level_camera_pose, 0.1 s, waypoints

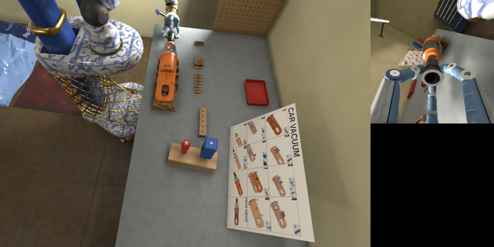R -13 739 902, 2 5 -100, 0 100 5, 36, tips 0 -26 146, 23 13 147, -22 13 145. Base. Camera 1582, 8 90 44, 100 -8 0
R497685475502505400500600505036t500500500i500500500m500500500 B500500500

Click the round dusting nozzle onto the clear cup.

R496685474509509401500600509021t500521490i474482484m523487487
